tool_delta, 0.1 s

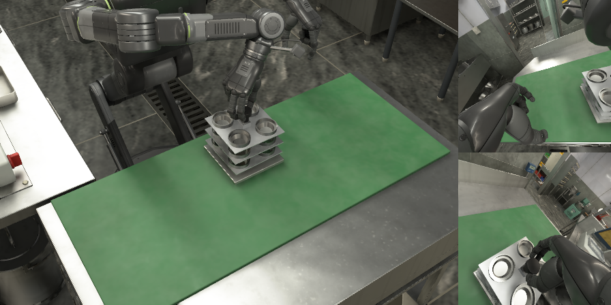R 47 902 1022, 0 100 0, -58 0 -81, 31, tips 12 23 124, 24 69 125, 6 69 125, -10 41 57, -22 41 52. L 194 856 1222, -13 98 -16, -79 0 61, 44, tips 15 -6 124, 15 -87 125, 6 -43 74, -10 -40 66, -21 -38 59. Base. Camera 1079, 1 72 70, 100 -1 0

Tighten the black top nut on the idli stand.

R500501500500500448503t501498500i500502500m500502500r500500500l501500500 L500501500500500500499t500500500i500500500m500500500r500500500l500500499 B500500500
